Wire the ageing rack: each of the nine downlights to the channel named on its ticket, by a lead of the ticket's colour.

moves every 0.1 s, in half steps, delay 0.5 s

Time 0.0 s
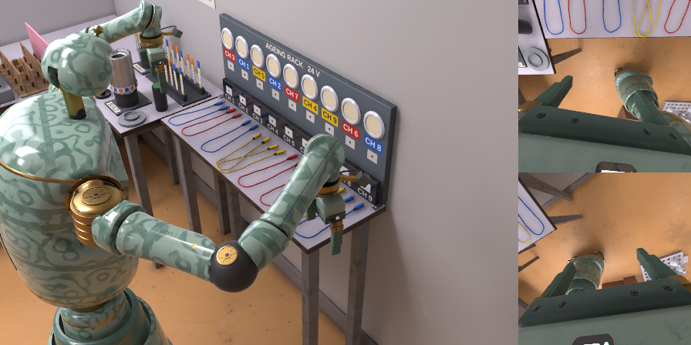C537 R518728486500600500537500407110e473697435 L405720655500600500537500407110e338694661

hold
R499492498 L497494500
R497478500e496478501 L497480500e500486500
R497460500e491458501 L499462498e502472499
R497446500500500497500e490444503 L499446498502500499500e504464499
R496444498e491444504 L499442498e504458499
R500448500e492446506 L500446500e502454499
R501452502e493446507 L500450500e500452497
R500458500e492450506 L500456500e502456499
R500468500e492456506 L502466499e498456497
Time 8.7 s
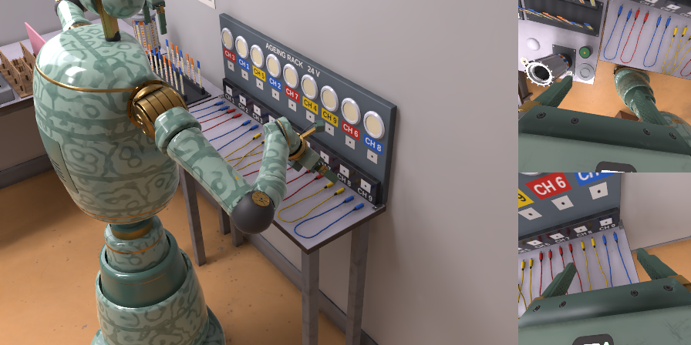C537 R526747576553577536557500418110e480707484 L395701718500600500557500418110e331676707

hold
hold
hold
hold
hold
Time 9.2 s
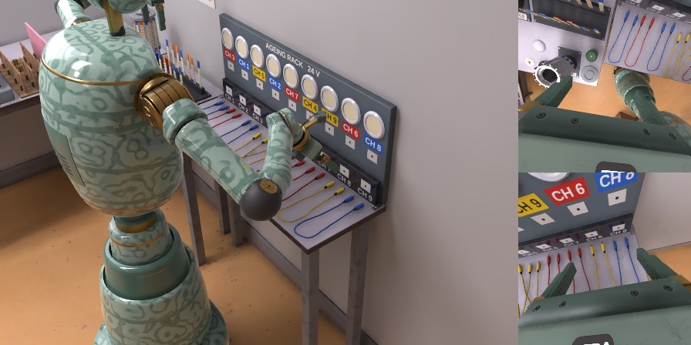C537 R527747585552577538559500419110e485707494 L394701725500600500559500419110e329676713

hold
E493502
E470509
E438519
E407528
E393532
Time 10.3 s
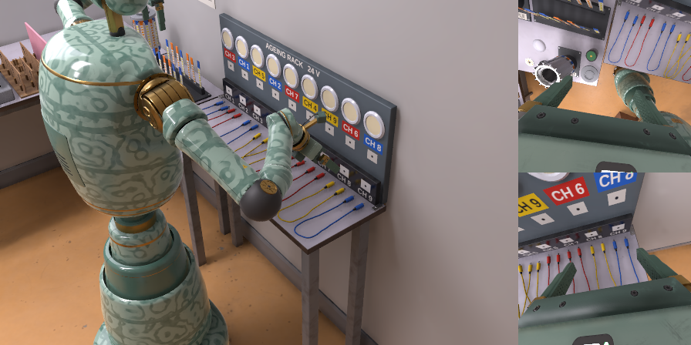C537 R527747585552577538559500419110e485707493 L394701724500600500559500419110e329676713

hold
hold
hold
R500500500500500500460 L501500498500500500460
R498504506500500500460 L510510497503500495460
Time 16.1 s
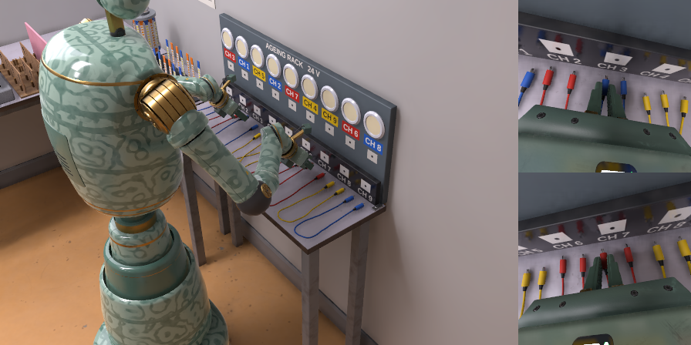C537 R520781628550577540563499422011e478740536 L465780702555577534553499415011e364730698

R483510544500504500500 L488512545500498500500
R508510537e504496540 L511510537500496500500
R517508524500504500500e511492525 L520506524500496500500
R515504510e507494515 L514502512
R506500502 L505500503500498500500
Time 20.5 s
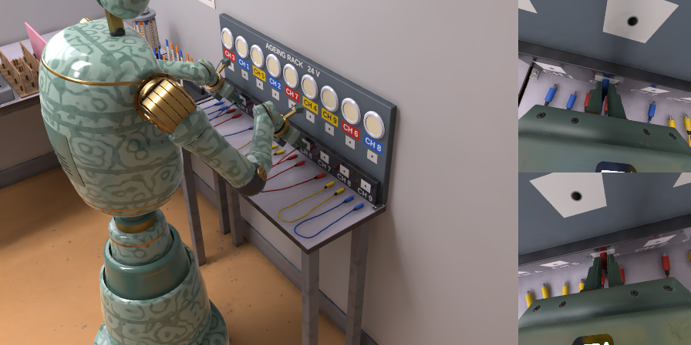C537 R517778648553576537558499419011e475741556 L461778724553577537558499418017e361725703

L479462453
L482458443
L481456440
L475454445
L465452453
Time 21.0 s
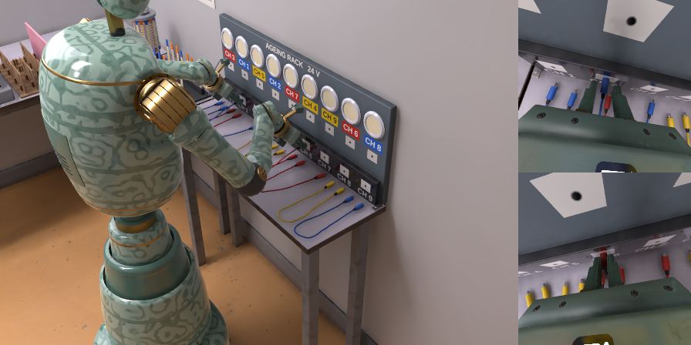C537 R517778648553576537558499419011e475741556 L460776722553577537558499418028e358724704

L457450460
L456450466
L463460473
L472472480
L484484488
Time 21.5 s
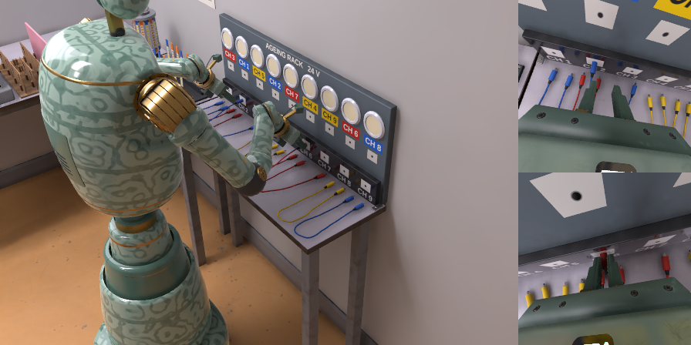C537 R517778648553576537558499419011e475741556 L453765708553577536558499418028e353723704

hold
hold
hold
hold
hold
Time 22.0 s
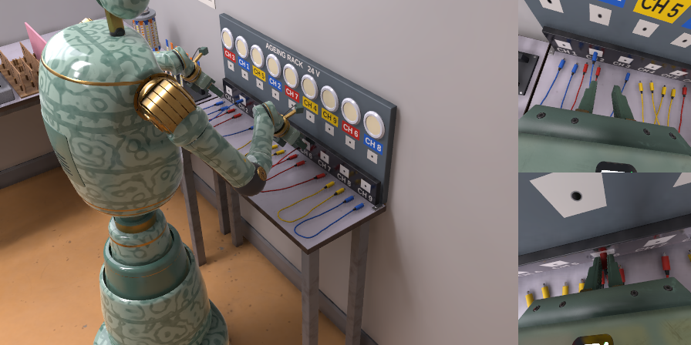C537 R517778648553576537558499419011e475741556 L444755700553577536558499418028e347720705

hold
R500498500500500500522
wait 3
R493494495 L507504497
R485486490 L516512494501504498500
R483476476 L531522490503506500500
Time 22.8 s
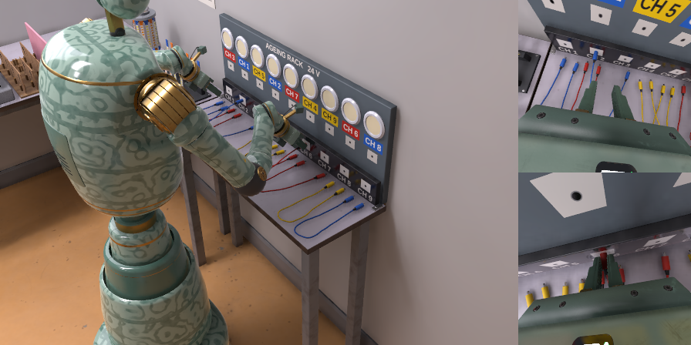C537 R517778648553576537558499419029e475741557 L444755700553577536558499418028e347720705

R487470456500498500500 L545532485500508500500e538524488
R499474440 L553540481500508500500e546528486
R514486432 L556540481500506500500e547528482
R529500428 L554542482500506500500
R535508429500498500500 L556542483501506498500
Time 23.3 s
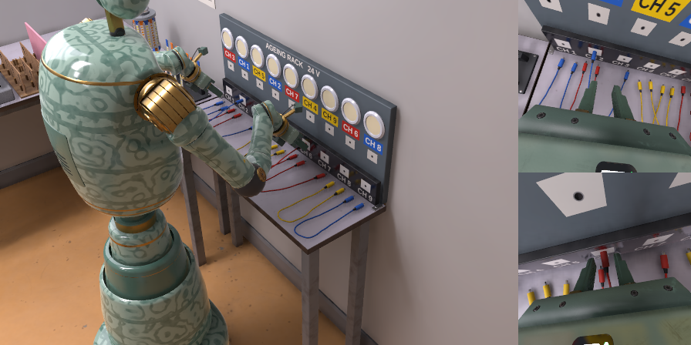C537 R516776647553576537558499419033e474741556 L446756700553577536557499418028e349721705

R537514431 L553546484501508498500
R539520435e518478434 L551546487500508500500
R535526451 L542546493500508500500
R526534474 L531544498500506500500
R517532493500498500500 L519536501501506498500
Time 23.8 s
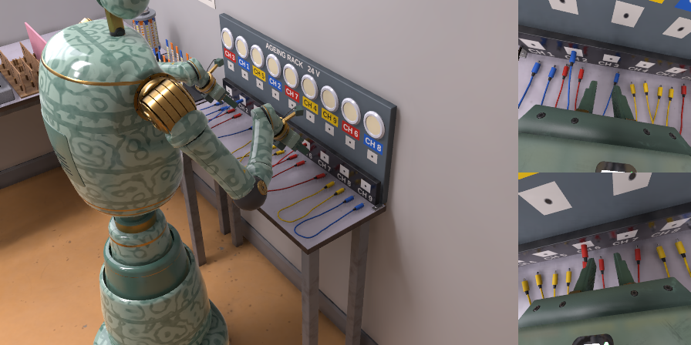C537 R518772631553576538559499419033e476741537 L460767696555576533551500414028e362729699

R509522501 L509522501500508497500
R503510502 L502510501498506499500
R499504502 L499504502
hold
hold
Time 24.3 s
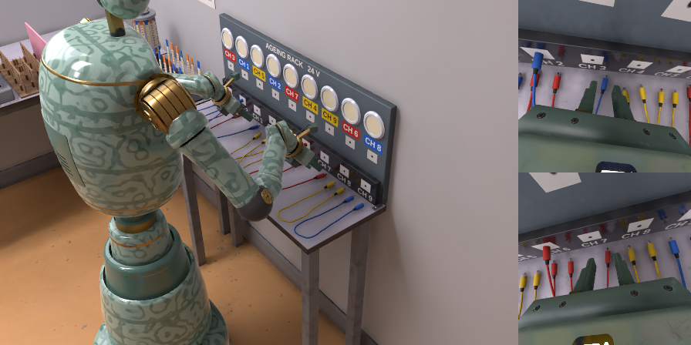C537 R526778619552576538560499420033e479738528 L471778694557576530546500411028e370733695

hold
R504514505 L508512503
R509528509 L513528506
R510532510 L514532505500502500500
R507526507 L509528504
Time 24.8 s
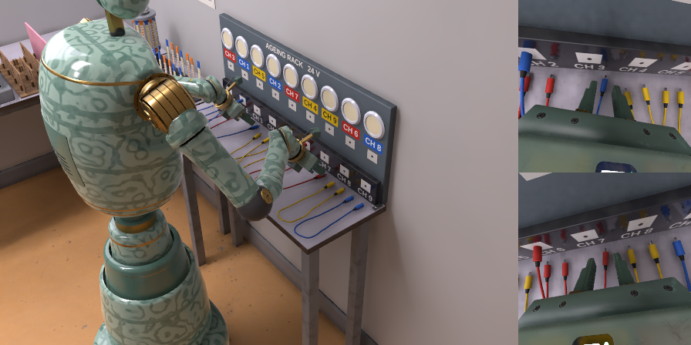C537 R527781619552576539560499420033e479738528 L472781694559576527543499410028e370733695

R502518504 L504520501
R500512500 L500512500
R501506498
L500502500
hold
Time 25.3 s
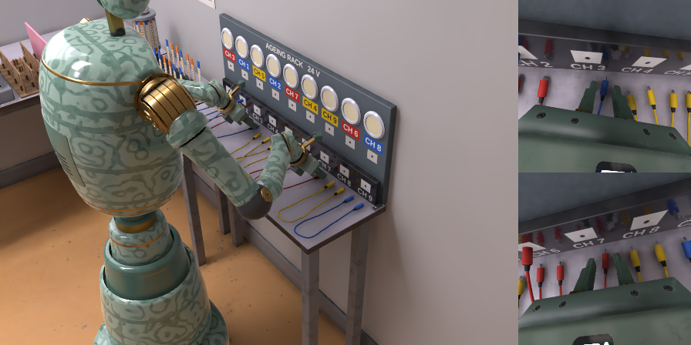C537 R529787621552576539560499420033e478739531 L475787695559576527542499409028e373734694

R500502500500500500467 L500502500500500500472
hold
hold
hold
R498500499 L499500502
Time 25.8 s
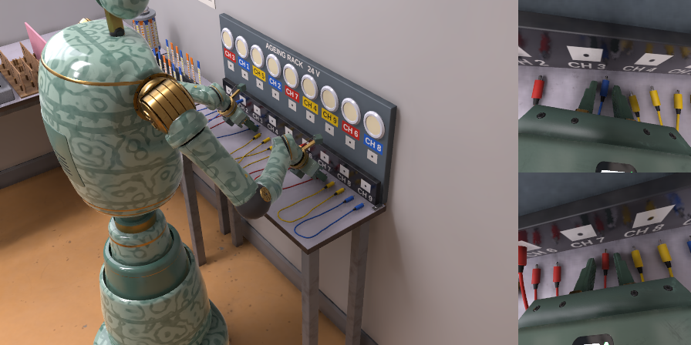C537 R529788621552576539561499420033e478739531 L475789695559576527542499409028e373734693

R497492498 L496490502502496501500
R493478495 L493476500502494501500
R491454491 L491454491500494500500e496492509
R492436487 L490436486500492500500e497490510
R499420477500502500500 L498422479500492500500e508494506
R507412466 L508414469500492500500e521498498
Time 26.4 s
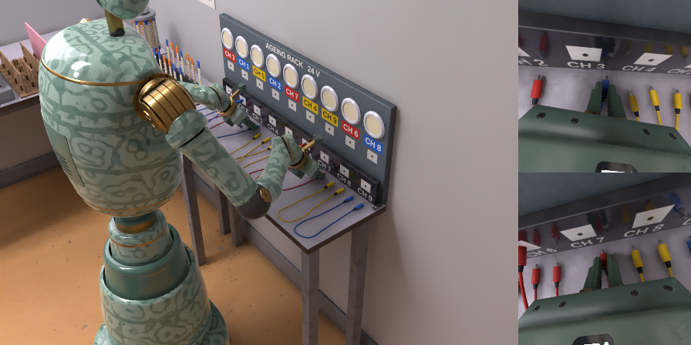C537 R529788621552576539560499420012e478739531 L475789695559576527542499409011e373734693

R520410455 L517412458500494500500
R529414449e531454456 L525414454500494500500
R536422452500502500500e532452459 L533420457500492500500
R541432460 L538430463500492500500
R542456483 L540454482500494500500
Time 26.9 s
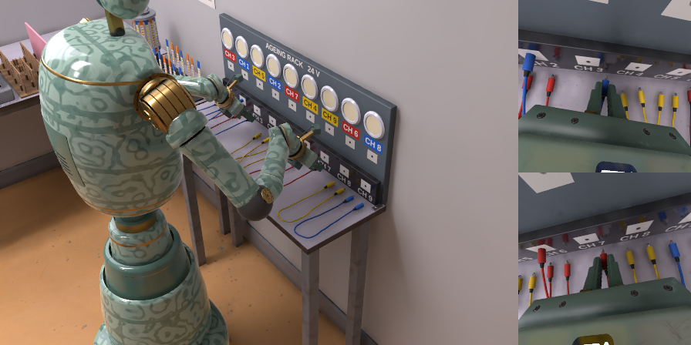C537 R528774617553576538560499420012e481735525 L474774692557576531548500412011e374733694

R539480503 L538480502500494500500
R528496513500502500500 L528496513500492500500
R516500509 L515500510500494500500
R505500503 L505500503500496500500
hold
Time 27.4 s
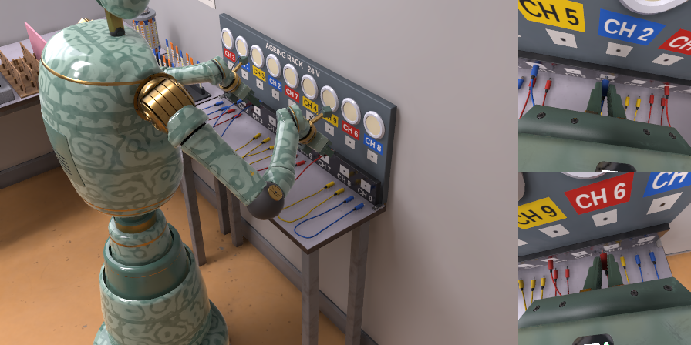C537 R535755606553576538559499419012e487726517 L480756682555576534553499415011e385734690

hold
hold
hold
hold
hold
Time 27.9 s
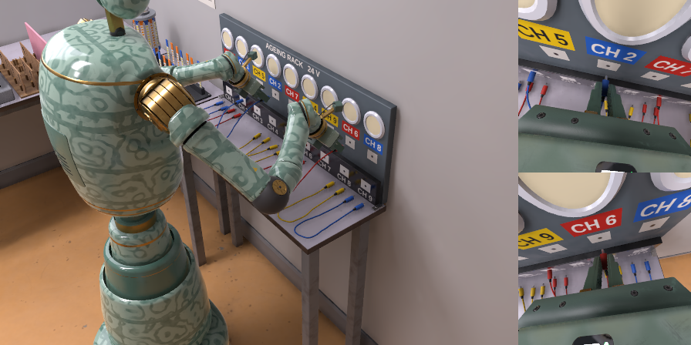C537 R541753608553576537558499419012e489725520 L486753684553576537558500418011e392732687

L499498502
R502498501 L500498503
R508496506 L508498506501500498500
R513496509 L513498509
R515498510501502498500 L515496510
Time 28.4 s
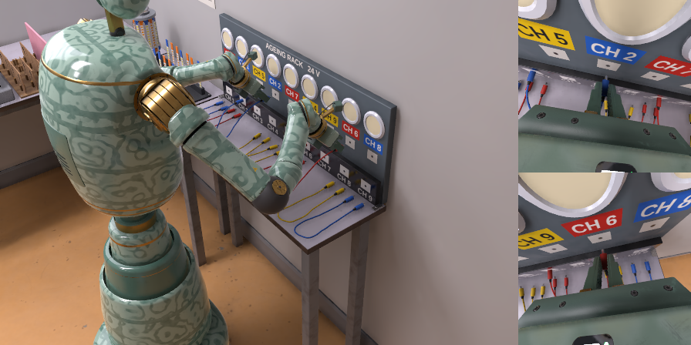C537 R541753608553576537558499419012e489725520 L487753684553576537558500418011e392733687

R515498510 L514496512
R515498510 L513498509
R515498510 L513500509
R513500509 L513500509
R513498509 L515498510
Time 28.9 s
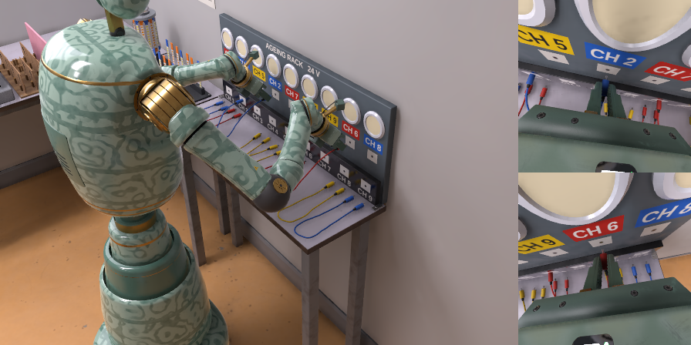C537 R544753609554576537558499419012e490725522 L489753686553576537558500418011e394732687

R516498512 L518498513
R520498514 L520500514
R516498512 L516500512
R510498507 L513498509
R503498502 L507498505
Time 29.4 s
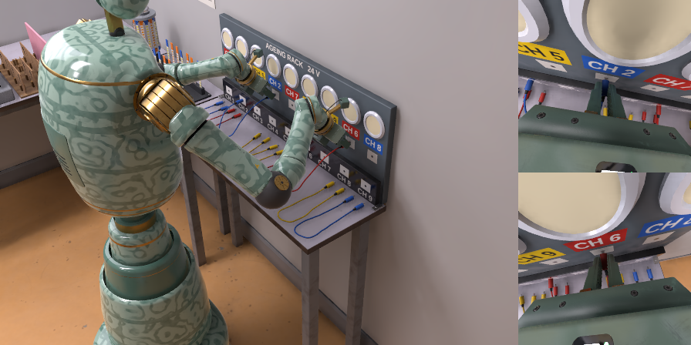C537 R547752611554576537558499418012e491726525 L491753687553576537558500418011e395730687

R498498499 L500498500e493498507
R497498498
L499498502
hold
hold
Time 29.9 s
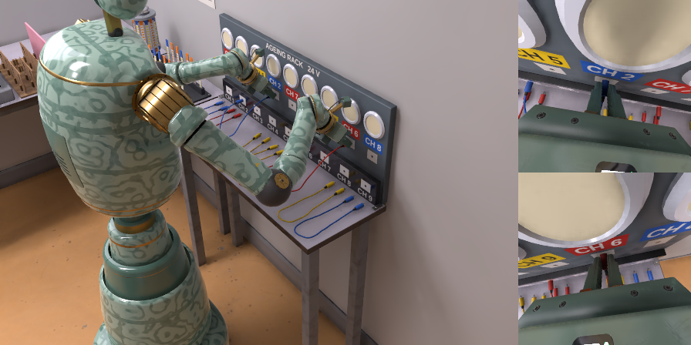C537 R548752612554576537558499418011e491725527 L492753688552577537558500418011e397730687

R498498499500500500515 L499498502501500498521
hold
hold
hold
R497496498 L497498498500498500500
R490488493 L490488493500494500500
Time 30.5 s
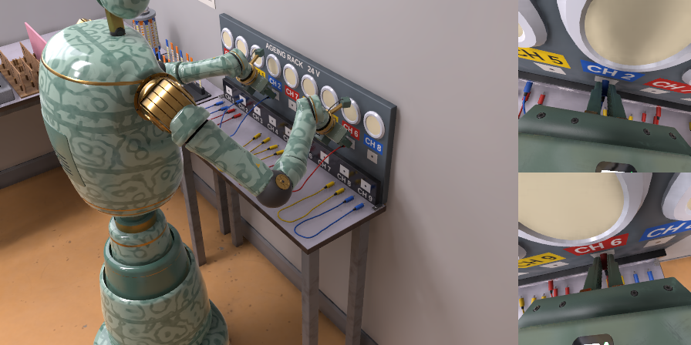C537 R548753612554575537558499418011e491725526 L492753688553576537558499418011e396729688

R480478486 L480478483500490500500
R466472471500502500500 L464474472500488500500
R450474457 L449476458500488500500
R434490441500502500500 L441490445500486500500e484536464
R427508431500502500500 L436508438500486500500
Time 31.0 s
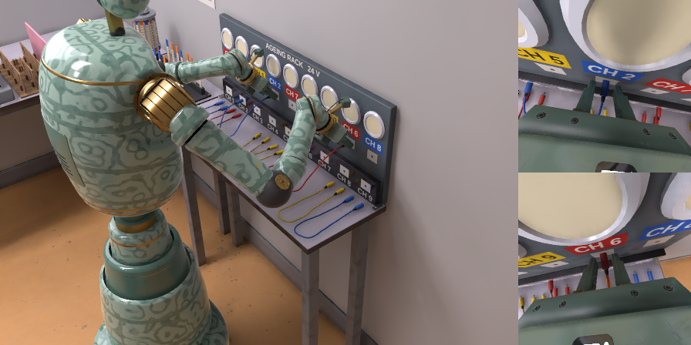C537 R547752612554575537558499418026e491725525 L492753688553576538558500419032e396730688

R433530425500502500500 L436522435499486502500
R447548426500502500500 L444534438500486503500
R477568432499502502500 L467554450502486501500e479528461
R509582445499502502500 L494570467500486500500e492512480
R545582468 L524574490500486500500e513498495
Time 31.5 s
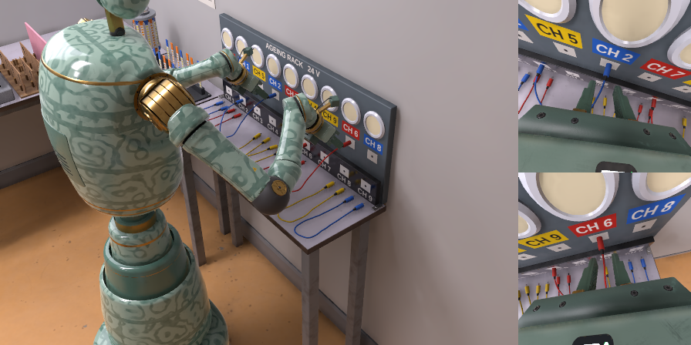C537 R535748601555575537557499418026e487722510 L480748678549576543567499426032e392738680

R565574492500502500500 L546572508500488500500
R572560512 L552570520500488500500
R567550523500502500500 L547568521500488500500
R547542524 L532558518498488499500
R526536516500502500500 L518544516498490499500
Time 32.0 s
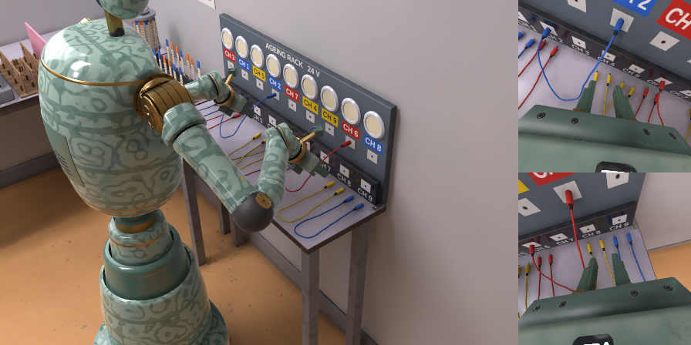C537 R528761586555575536555499417026e479718496 L472759666544576548575499434032e388744671

R511524508 L507528510498490499500
R505514503500502500500 L501514506500492500500
L500504503
L500502500500498500500
R500498500 L500500500
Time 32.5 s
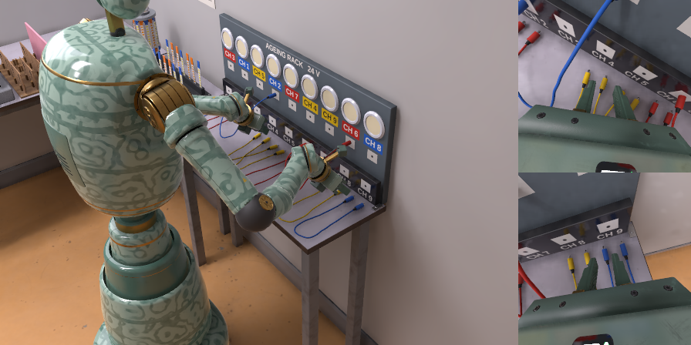C537 R544777588555576535554499416026e480725505 L483777670537576553582499443032e396741670

R500500500
hold
hold
R505512503500496500500 L500512503e503494510
R510526507498494499500 L503524507e505494511
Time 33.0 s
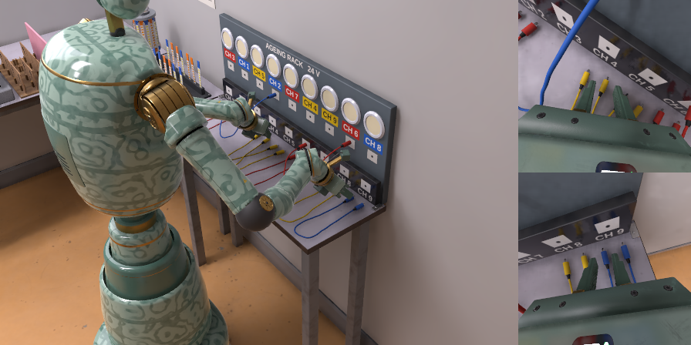C537 R546781589556576534553499415026e480727508 L484782672534576555585499448032e398741668

R509532509500494500500 L506530512e505494506
R505528506500494500500 L506528512
R503518502 L504520508
R502512501 L504514505
hold
hold
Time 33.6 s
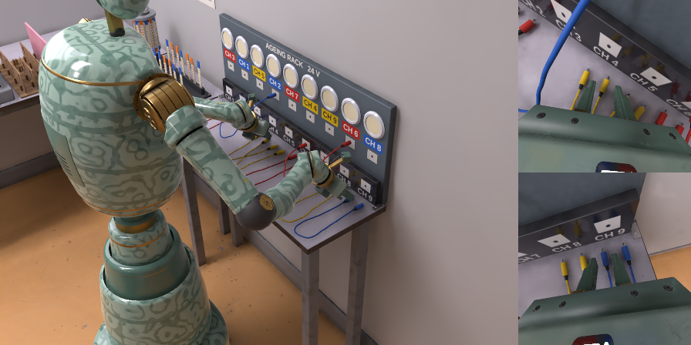C537 R548785590555576535555499417026e480729510 L485785673534576555586499448032e399740669

hold
R498502499500500500473 L499500502500500500468
hold
hold
hold
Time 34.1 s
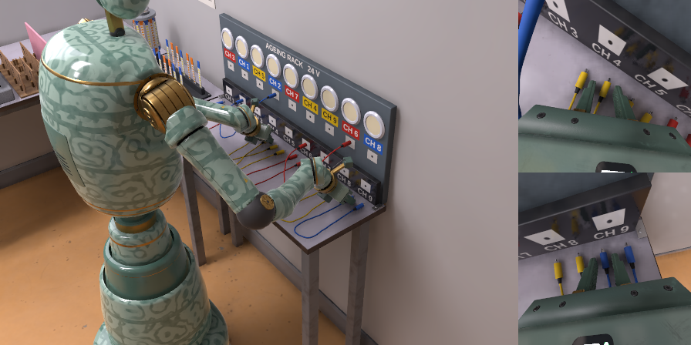C537 R548788591554576537557499418027e480729511 L486789674534576555585499448032e400739669

R497496500 L498494499500502500500
R496484499 L497486498500506500500
R492464494 L495474494500510500500
R486446492 L493462493500514500500
R476440493500498500500e509468470 L495456487500516500500
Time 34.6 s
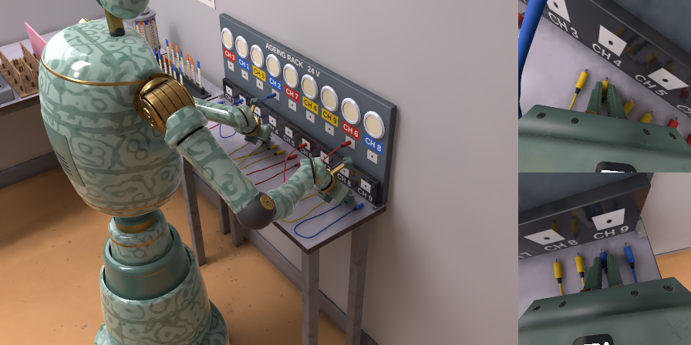C537 R548788591554575537557499418011e480729511 L486789675534576555585499448011e400739669

R462444498 L499456477500516500500
R455462508 L506464467500516500500
R453486521 L512474459500518500500e510496500
R471506538 L522486455500518500500e520492497
R498516550 L531498453500518500500e526490491
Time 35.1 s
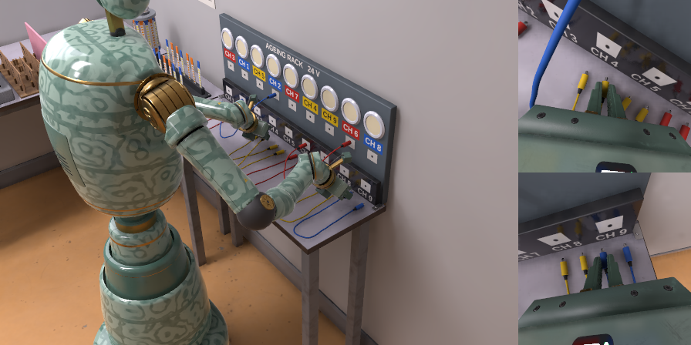C537 R546780590554576537557499418011e481725506 L485783673539576552581499441011e396739673

R513516554 L538506468500520500500
R507510552 L540508492500522500500
R497504542500498500500 L535506510498520499500
R494502525 L521504512498514499500
R497500510 L510502507500508500500
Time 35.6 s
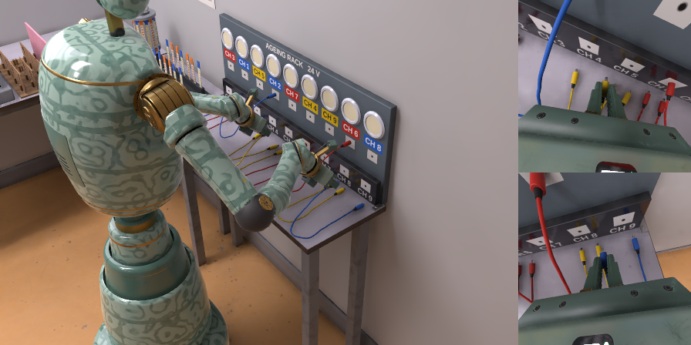C537 R537775595554576537558499418011e480728509 L488776664546576545571499429011e400738672

R499500504
hold
hold
hold
hold
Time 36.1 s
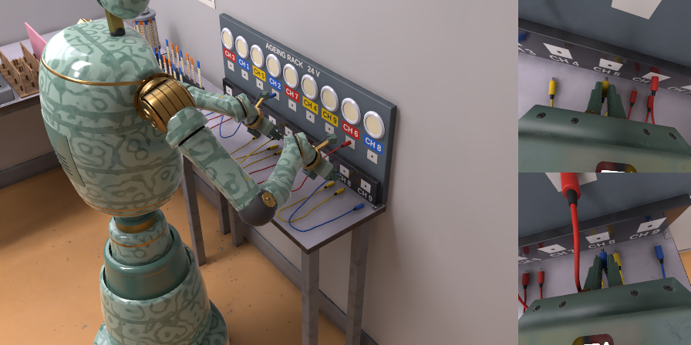C537 R538778605553576537558499419011e481732517 L496778662553576538559499420011e403734675

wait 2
R507498505 L507500505499500502500
R513496509 L515500510498500503500
R516498512 L516498512
R513500509500502500500 L515498510
R512498511 L515498510500502500500
R513498509 L515500510
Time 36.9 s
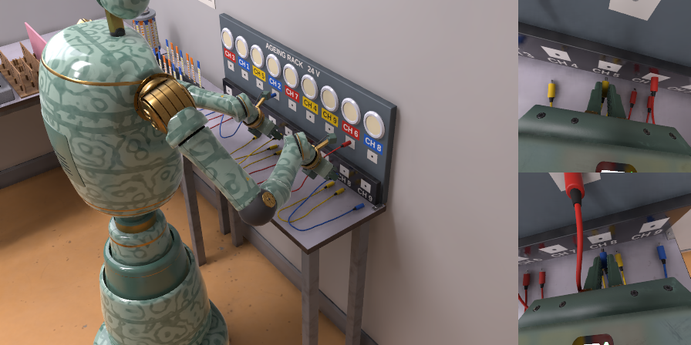C537 R538778605553576537558499419011e481732518 L496778663553576537558499419011e403734675

R515498510 L513500509
R515498510 L515498510
R518498513 L518500513
R520498514 L521500515
R518498513
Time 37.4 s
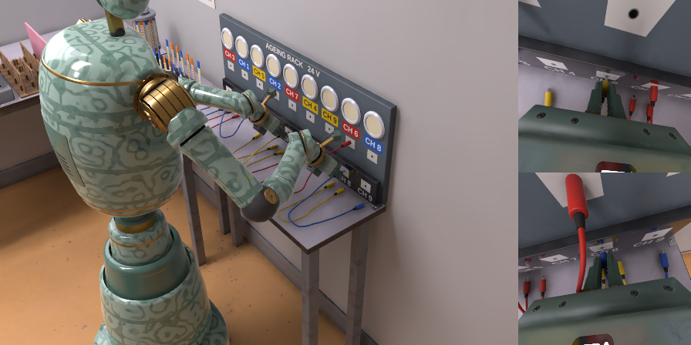C537 R542777608554576537558499418011e482733522 L501778666552577536558499418011e406732675

R513498509
R507498505 L508500506e501496506
R500498500 L500500500e497498508
hold
R500498500
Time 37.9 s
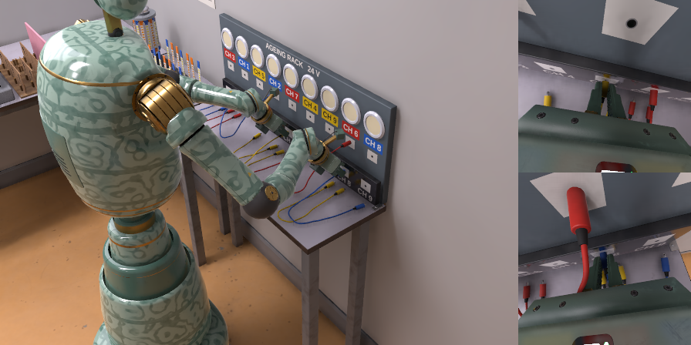C537 R544777609553577536558498418011e484733525 L502778667551578536558500418011e408730674

hold
hold
R500498503501500498517
hold
hold
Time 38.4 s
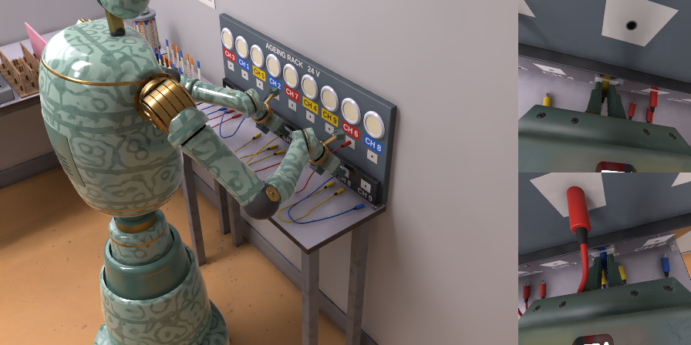C537 R544777609554576537558499418011e483733524 L503778667552577536558499418011e408730675

hold
R495496494
R485486487499500502500
R480474473
R479464458
R481460444
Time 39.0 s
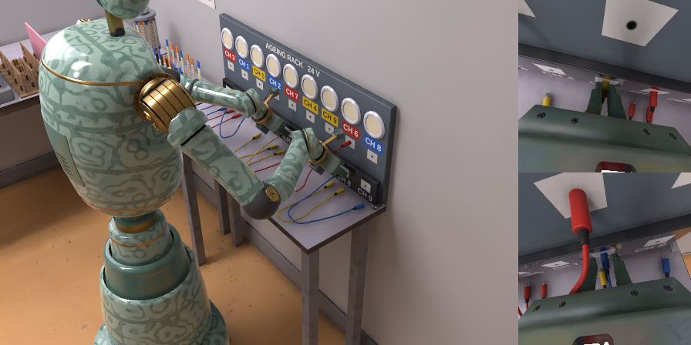C537 R544777610554575537558499418028e483733524 L503778667552577536558499418011e408730675

R480456439
R475454443
R464450450
R459450458e499452446
R457452464e500450451
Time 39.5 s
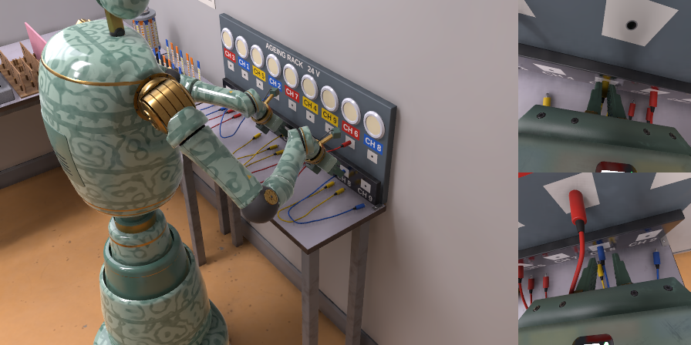C537 R540771603554576537558499418028e482729514 L503778667552577536558499418011e408730675

R461458472
R472470480
R484484488
R493492495
hold
